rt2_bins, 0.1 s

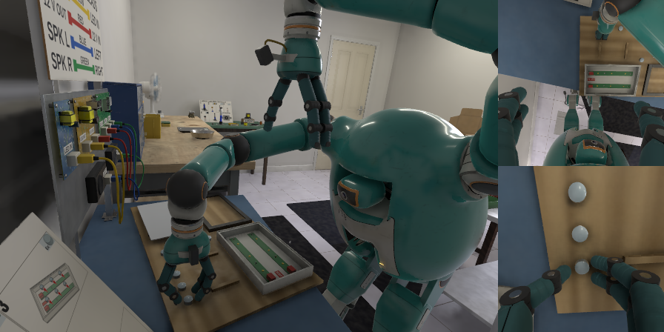R 604 -26 31, -1 0 -100, -100 -3 1, 24, tips 0 -21 146, 12 20 146, -12 20 147. L 437 44 381, 0 0 -100, 0 -100 0, 126, tips 0 75 145, 12 -74 147, -12 -74 147. Base. Camera 732 414 445, -48 -83 -28, -87 48 7

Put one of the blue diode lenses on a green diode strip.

0 128 128 126 128 128 128 208 128 128 128 128 128 128 128 128 128 128 128 128 128 128 128 0 128 128 128 128 128 128 128 128 128 128 128 128
